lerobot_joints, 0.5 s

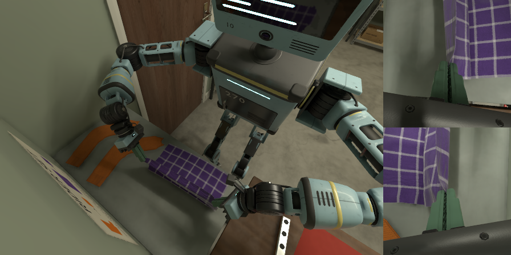R joints 104 59 -86 100 -70 58 -82, 528 -219 940, 11 59 -80, 88 31 35, 2. L joints 127 46 -117 114 -84 34 -43, 497 110 937, 21 -56 -80, -93 15 -35, 2. Torso joints 430. Base. Camera 694 129 1617, -48 -34 -81, -59 81 2
{"right_j1.pos": 104.0, "right_j2.pos": 58.6, "right_j3.pos": -86.2, "right_j4.pos": 99.6, "right_j5.pos": -70.2, "right_j6.pos": 58.2, "right_j7.pos": -82.4, "right_grip.pos": 2, "left_j1.pos": 127.2, "left_j2.pos": 46.4, "left_j3.pos": -117.2, "left_j4.pos": 113.6, "left_j5.pos": -83.9, "left_j6.pos": 34.0, "left_j7.pos": -43.2, "left_grip.pos": 2, "t1.pos": 429.8, "forward.pos": 0.0, "left.pos": 0.0, "turn_left.pos": 0.0}

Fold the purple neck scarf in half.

{"right_j1.pos": 98.1, "right_j2.pos": 68.9, "right_j3.pos": -91.0, "right_j4.pos": 117.1, "right_j5.pos": -80.7, "right_j6.pos": 50.0, "right_j7.pos": -80.3, "right_grip.pos": 0, "left_j1.pos": 123.0, "left_j2.pos": 47.9, "left_j3.pos": -123.1, "left_j4.pos": 129.0, "left_j5.pos": -114.1, "left_j6.pos": 32.6, "left_j7.pos": -19.7, "left_grip.pos": 0, "t1.pos": 430.9, "forward.pos": -0.1, "left.pos": 0.0, "turn_left.pos": 0.0}
